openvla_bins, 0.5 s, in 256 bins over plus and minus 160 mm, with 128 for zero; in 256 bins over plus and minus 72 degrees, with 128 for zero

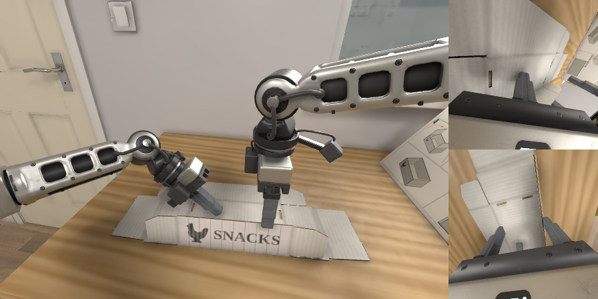R 80 101 404, 0 86 51, -12 50 -85, 81. L -18 135 481, 71 66 25, 69 -58 -43, 0. Base. Camera 1144, 0 -88 -48

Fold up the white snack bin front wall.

131 135 159 128 128 128 186 128 128 128 128 128 128 0 128 128 128
